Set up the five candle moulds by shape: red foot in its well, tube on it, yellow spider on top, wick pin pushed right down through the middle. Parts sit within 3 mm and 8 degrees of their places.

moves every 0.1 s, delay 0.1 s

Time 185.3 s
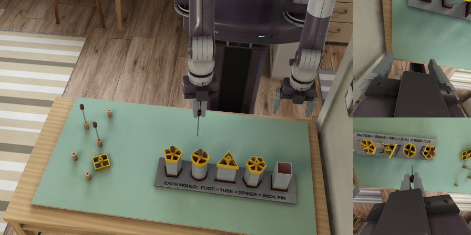C549 R521724447501599489401499488013e517619505 L595744467500600500401500514094e601625501

R545495473
R537497478
R529499482
R520501488
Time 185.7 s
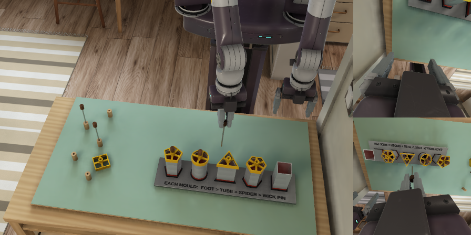C549 R538723436501599489401499488013e526624499 L596744467500600500401500514094e601625501

R512502494
R505501498
hold
hold
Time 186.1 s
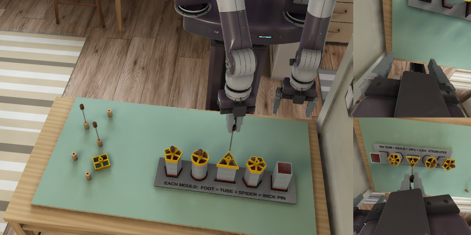C549 R543724433501599488401500488013e529628497 L596744467500600500401500514094e601625501

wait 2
R498500501 L499499501
L498499501
hold
R499499502
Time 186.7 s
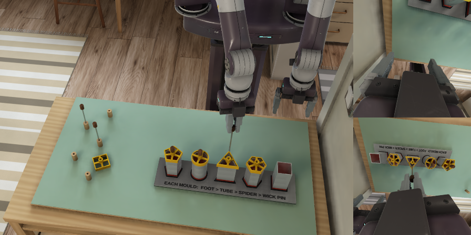C549 R542724433501599488401500488013e529628497 L595744467500600500401500514094e601625501

hold
hold
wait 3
R500501496
R500504492501500501500
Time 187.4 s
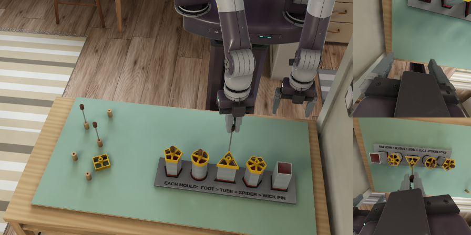C549 R542724433501599488401500488013e529628497 L595744467500600500401500514094e601625501

R500506492
R500507495
R500508498
R499509500
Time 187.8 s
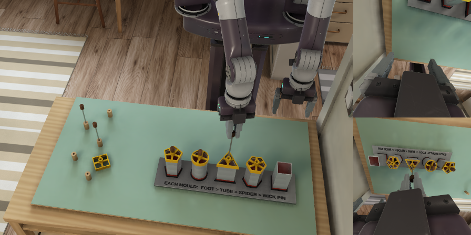C549 R542726430500599490401499488013e529632494 L595744466500600500401500514094e601625501

R499511501
R499515501
R500523501
R500530502
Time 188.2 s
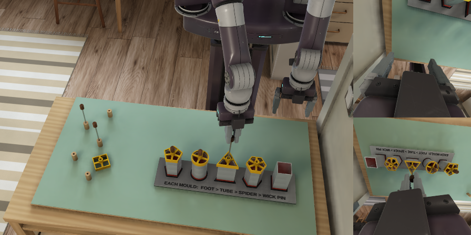C549 R542733430500599489401499488013e530635492 L595744467500600500401500514094e601625501

R500533502
R500531501
R500525502
R499519502
